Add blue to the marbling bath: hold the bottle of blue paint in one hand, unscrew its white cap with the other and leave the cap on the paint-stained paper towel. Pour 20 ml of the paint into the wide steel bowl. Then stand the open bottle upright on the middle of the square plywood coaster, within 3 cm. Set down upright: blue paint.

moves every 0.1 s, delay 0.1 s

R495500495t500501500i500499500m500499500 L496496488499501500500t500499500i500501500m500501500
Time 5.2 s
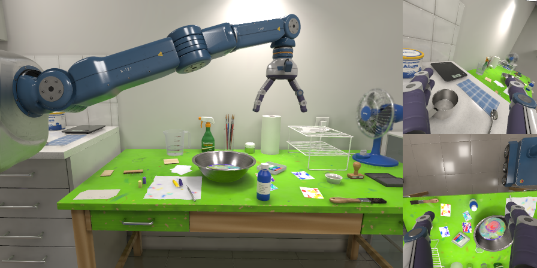C512 R560513440499600495400499503126t500425646i512574647m488574647e490472405 L282517530576508564564476427126t500575645i512426647m488426647e223485414

R495501497500501499500t500512500i500488500m500488500 Lt500488500i500512500m500512500
R494507502499502499500
R492516508499505499500t500511499i500489499m500489499 L497497487t500489500i500511500m500511500
R490526514498509498500t500507499i500490499m500490499 Lt500493499i500510499m500510499
R488537519498513498500t500506500i500489500m500489500 Lt500494500i500511500m500511500
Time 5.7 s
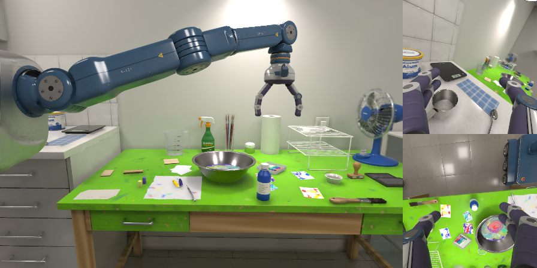C512 R559517444500600493400500509106t500438646i512560647m488560647e490474405 L282518530577508563563475426107t500562646i512439647m488439647e224482415

R487546522499517498500t500506500i500488500m500488500 Lt500494500i500511500m500511500
R488551519501520498500t500506500i500488500m500488500 Lt500494500i500505500m500505500
R490553513503522498500t500507500i500488500m500488500 Lt500493500i500505500m500505500
R492548507505522498500t500508500i500495500m500495500 Lt500492500i500504500m500504500
R494540501505520499500t500509500i500495500m500495500 Lt500499500i500505500m500505500
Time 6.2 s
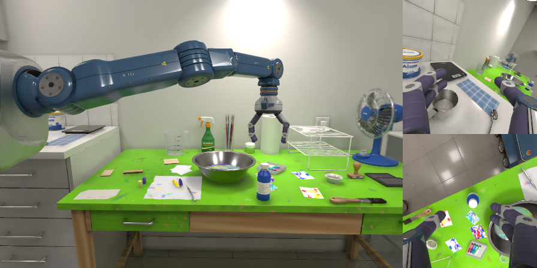C512 R556543457500600492409503542079t500447646i512543647m488543647e492481407 L282518531577508563563475426086t500553646i512450647m488450647e224482415

R495529497505516499500t500509500i500496500m500496500 Lt500487500i500515499m500515499
R496517495504510499500t500509500 Lt500498500i500501500m500501500
R495507494503506500500i500492500m500492500 Lt500493500i500504500m500504500
Ri500499500m500499500 Lt500503499i500493500m500493500
R494497493t500511498i500492499m500492499
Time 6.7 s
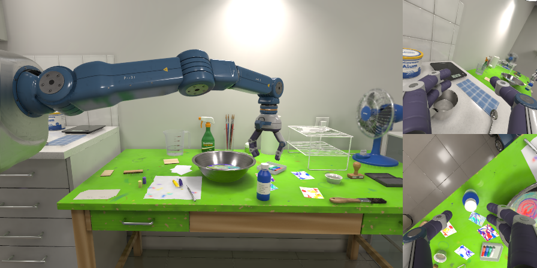C512 R557556459499600498421500561061t500459646i512537647m488537647e493487407 L282518531577508563563475426071t500545646i512458647m488458647e224482415

Rt500501500i500503500m500503500 Lt500503500
Rt500499500 Li500498500m500498500
hold
Rt500497500i500502500m500502500
hold
R493498492t500505500i500495500m500495500
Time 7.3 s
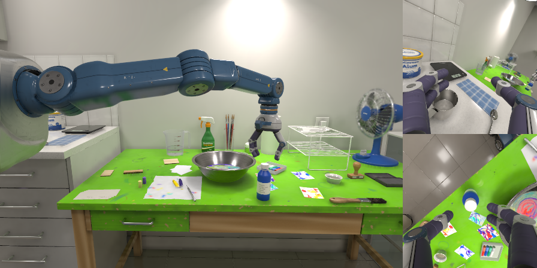C512 R557556459499600499421500561061t500460645i512539647m488539647e493487407 L282518531577508563563475426078t500548646i512453646m488453646e224482415

R493501491t500505500
R493506490t500505500i500495500m500495500
R493512490501500499500t500505500i500495500m500495500
R493515490t500501500i500499500m500499500
R494512490t500510498i500492499m500492499
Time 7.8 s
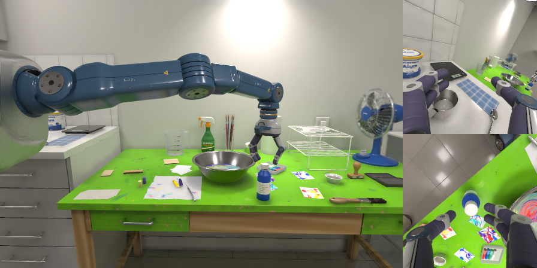C512 R556561458500600499421500561050t500466645i512533647m488533647e494489406 L282518531577508563563475426078t500548646i512453646m488453646e224482415

R494507491t500501500i500499500m500499500
R493501493t500513497i500490498m500490498
Rt500498501i500501500m500501500
Ri500501500m500501500
hold
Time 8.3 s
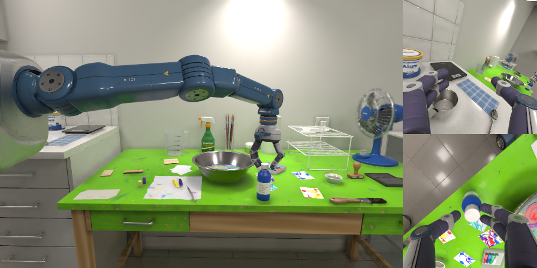C512 R557565458500600499421500561037t500474644i512527646m488527646e494490406 L282518531577508563563475426078t500548646i512453646m488453646e224482415

R493496492
Rt500501500i500500501m500500501
Rt500512500i500489500m500489500
hold
Rt500512500i500488500m500488500
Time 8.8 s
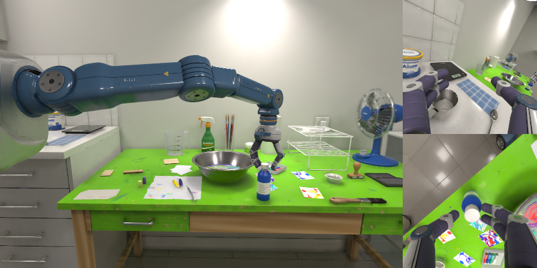C512 R556565458500600499421500561034t500475646i512525647m488525647e494491406 L282518531577508563563475426078t500548646i512453646m488453646e224482415

Rt500505500i500492500m500492500
Rt500509497i500494498m500494498
Rt500521490i500485494m500485494
Rt500532482i500477489m500477489
Rt500531482i500476489m500477489
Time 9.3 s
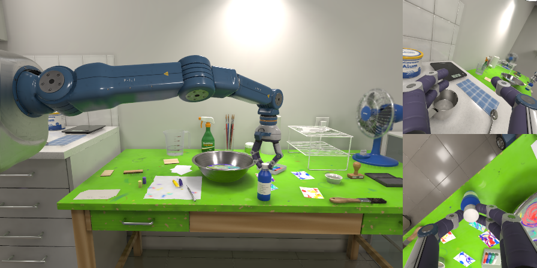C512 R557565458500600499421500561018t500483645i512518646m488518646e494491406 L282518531577508563563475426078t500548646i512453646m488453646e224482415

Rt500531482i500474488m500475489
Rt500530483
hold
hold
hold
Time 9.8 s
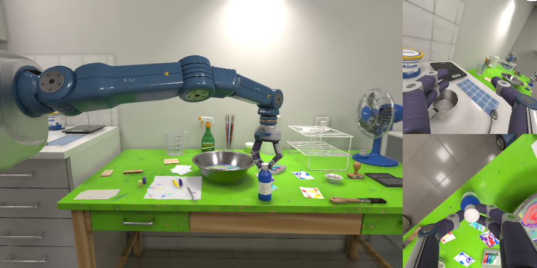C512 R557565458500600499421500561016t500484644i512518646m488517646e494491406 L282518531577508563563475426078t500548646i512453646m488453646e224482415

hold
R493492492 L495496487500501503500
R493488492 L495495489501503506500
R492482493501501500500 L496494491502505511500
R491476495501503500500 L497493493503506516500
